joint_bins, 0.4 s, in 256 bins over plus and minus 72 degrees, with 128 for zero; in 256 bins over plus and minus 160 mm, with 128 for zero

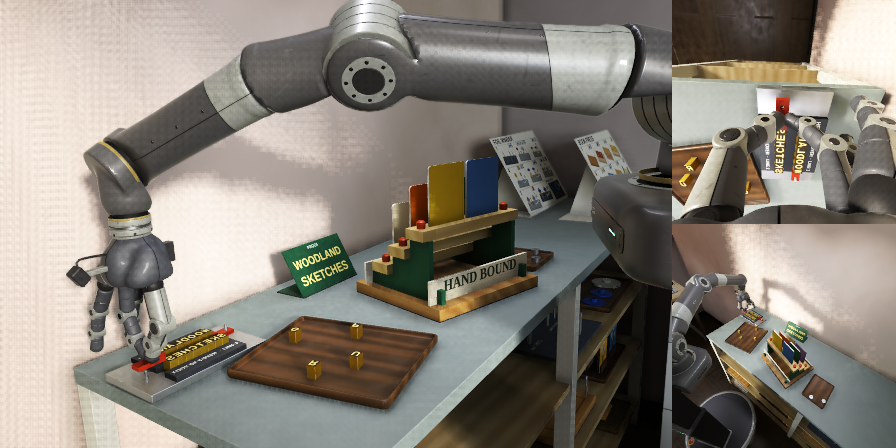R joints -19 76 -38 46 18 81 -10, 801 61 947, -1 0 -100, 92 -39 -1, 0, tips 0 -11 176, 30 95 176, 0 9 178, -30 95 176. Torso joints 900. Base. Camera 293 763 1297, 27 -94 -21, -96 -26 -5

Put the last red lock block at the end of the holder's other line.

128 130 127 126 126 130 130 0 128 128 128 128 128 128 128 128 128 128 128 128 128 128 128 128
